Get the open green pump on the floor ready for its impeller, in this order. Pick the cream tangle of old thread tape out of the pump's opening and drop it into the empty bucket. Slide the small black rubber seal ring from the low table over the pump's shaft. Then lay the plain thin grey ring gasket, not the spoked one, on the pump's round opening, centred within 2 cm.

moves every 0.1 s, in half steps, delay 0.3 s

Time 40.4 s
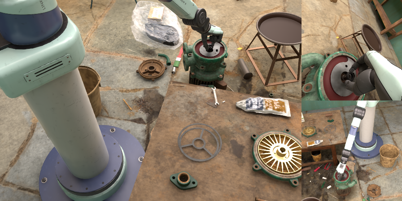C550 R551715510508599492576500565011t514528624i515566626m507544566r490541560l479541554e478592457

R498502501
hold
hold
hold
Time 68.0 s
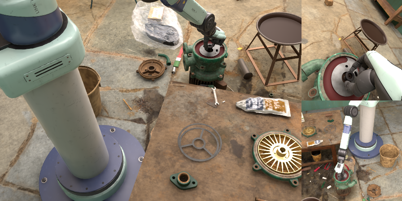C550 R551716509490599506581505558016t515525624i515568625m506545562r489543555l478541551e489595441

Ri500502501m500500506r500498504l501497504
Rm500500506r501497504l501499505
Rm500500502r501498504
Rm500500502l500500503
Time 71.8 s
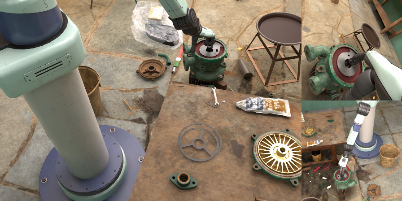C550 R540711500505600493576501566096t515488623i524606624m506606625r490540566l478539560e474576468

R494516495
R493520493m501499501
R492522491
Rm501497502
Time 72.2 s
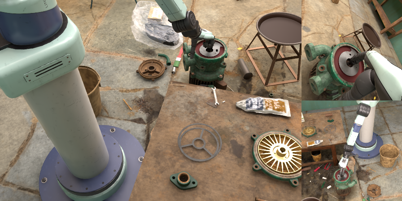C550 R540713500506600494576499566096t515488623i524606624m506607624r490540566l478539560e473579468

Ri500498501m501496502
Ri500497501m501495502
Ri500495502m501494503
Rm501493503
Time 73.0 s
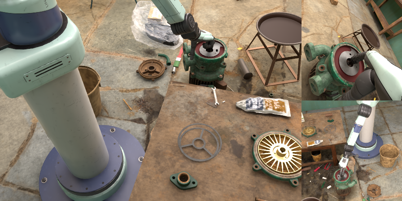C550 R540714500508600495576497565096t515488623i524608623m506609625r490540566l478539560e471581468

Ri500494502m501491502
R489518491
Ri500493502m502490502
R488518489i499492502
Ri500491502m502489501
R486516487i500490503
Ri500489503m502488501
R488516489i500487504
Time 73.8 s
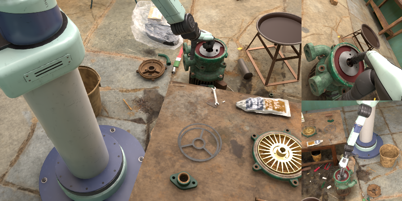C550 R540714500508600496576496565096t515488623i523607624m506609625r490540566l478539560e471581468

Ri499485504m501487502
Ri499484504
Rm502487502
Rm502487502
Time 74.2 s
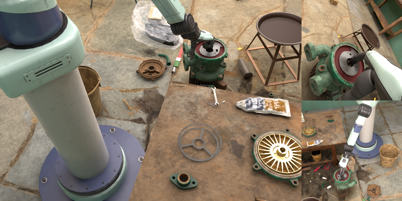C550 R540714500508600496576497565096t515488623i523607624m506609625r490540566l478539560e471581468

Rm502487502
Ri500486504m502486502
R485520486
R484524484
R481526484i500486503
R480530482i501486503
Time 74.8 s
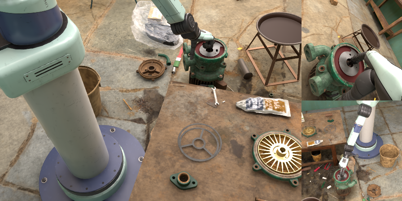C550 R540714500508600496576497565096t515488623i523605624m506607625r490540566l478539560e471581468

R479532480i501486503m501485502
R479534480
hold
Rm501483502
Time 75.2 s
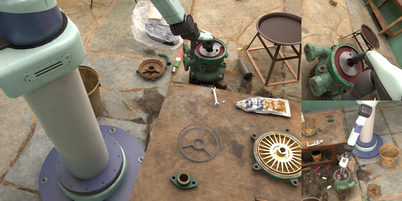C550 R540714500509600497576495565096t515488623i523606624m506608625r490540566l478539560e470581469

R480532482
Rm501483502
Rm501482502
hold
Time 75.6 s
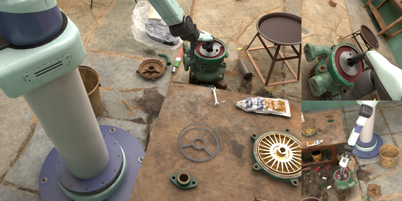C550 R539714500510599497576494565096t515488623i523607624m506608625r490540566l478539560e469582469

hold
Rm501481502
hold
R480530482491500511500i501485504
R482528481493500515500m501480502
R482526481
R481522484487500509500
R480520485483500504500i501485504m501479502
R483520485490498510500
R486520483497498514500m501478502
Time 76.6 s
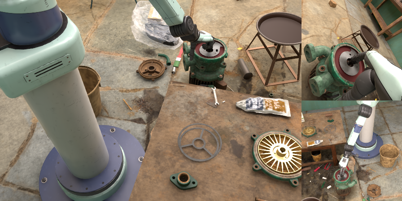C550 R539714500509600499576494565096t515488623i524606624m506608625r490540566l478539560e471581468

R486520483496500512500
R483520485490500507500
Rm501478502
R484522487
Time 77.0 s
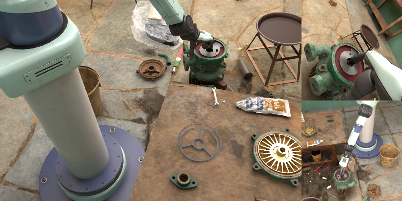C550 R539714499509600498576495565096t515488623i524606624m507608625r490540566l478539560e471581468

hold
R485522486m500481502
Rm500483501
Rm500484501
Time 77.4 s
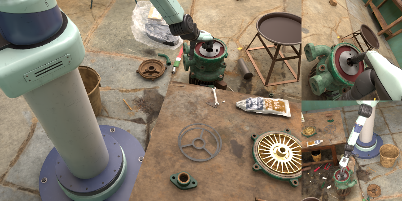C550 R539714499509600496576495565096t515488623i524604625m507604625r490540566l478539560e470581469

Rm500485501
Rm500486501
Rm499487500
Rm499488500
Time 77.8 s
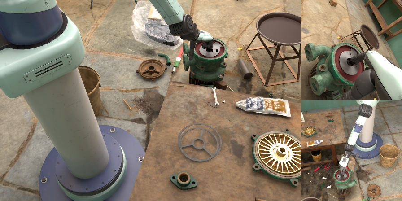C550 R539714499509600497576495565096t515488623i524603625m507602626r490540566l478539560e470581469

Rm499489500
Rm499490500
Rm499491500
Rm499492500
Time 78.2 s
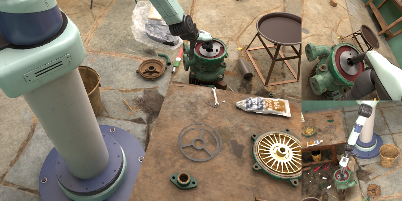C550 R539714499509600497575495565096t515488623i524603625m507602626r490540566l478539560e470581469

Rm500505500
Rm500511499
Rm500511499
Ri499503499m500507499
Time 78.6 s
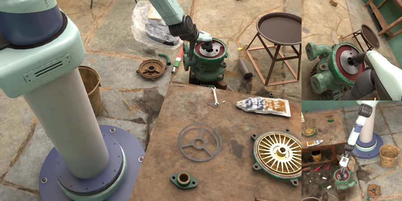C550 R538714499509600497575495565096t515488623i524606624m506593626r490540566l478539560e470581469

Ri499512497m501507499
Ri499512497m501507499
Ri500508498m501508499
Ri500506498m501508499
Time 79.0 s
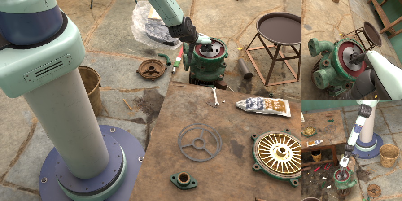C550 R537717497507600494576499565094t515487623i524593628m506601626r490540566l478539560e471582468

Ri500506498
Ri499507498m502507499
hold
Ri499508497
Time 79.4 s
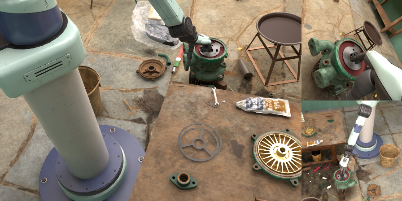C550 R537717497506600493576500565096t515487623i524602626m505604626r490540566l478539560e471581468

Rm503506498
Ri499509497
Rm503506498
Ri498509496
